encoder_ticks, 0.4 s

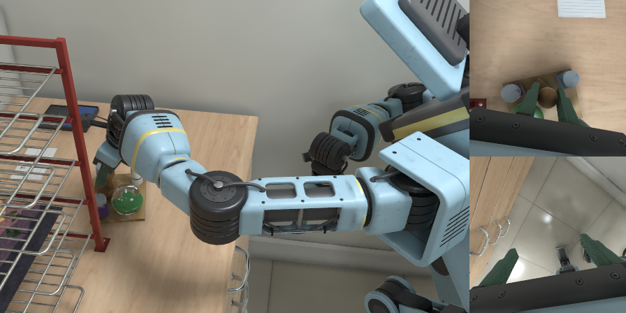R joints 112 -12 -91 88 -111 93 -80, 399 154 527, 0 0 -100, 0 -100 0, 110. L joints 134 65 -85 72 72 -76 43, 676 579 689, 35 23 -91, 56 -83 0, 30. Torso joints 123. Camera -257 936 1492, 62 -48 -62, -60 -80 1
3326,1911,1012,3049,783,3102,1135,110,3572,2784,1081,2870,2866,1181,2536,30,123

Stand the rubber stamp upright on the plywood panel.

3326,1911,1011,3049,783,3102,1135,110,3561,2785,1081,2870,2864,1192,2539,47,123
